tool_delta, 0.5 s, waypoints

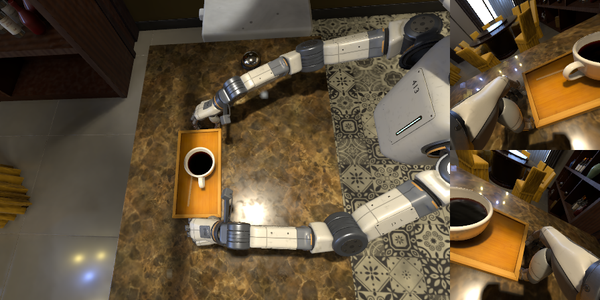R -151 809 372, -6 98 -21, -99 -3 11, 52, tips 6 15 123, 16 84 125, 4 81 125, -12 82 121, -27 84 109. L -147 802 40, -5 98 20, 100 3 9, 54, tips 14 -13 125, 21 -81 125, 4 -81 125, -12 -82 122, -27 -84 109. Camera 1739, -10 94 33, 99 10 0

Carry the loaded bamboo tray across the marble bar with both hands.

R515518519498503497501t509498501i505497500m501500500r500500500l500500500 L515480522502503502503t512502500i504498499m500500500r500500500l500499500
